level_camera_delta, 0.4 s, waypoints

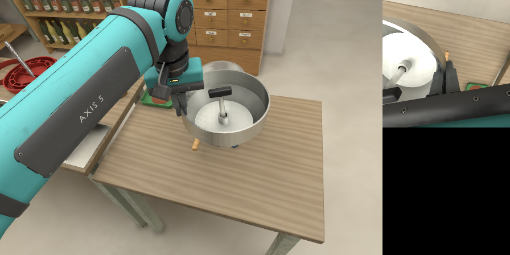R -71 392 370, -1 100 0, -100 -1 -8, 2. Camera 721, -9 78 62, 99 12 0

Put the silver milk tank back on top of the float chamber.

R501476637500500499498
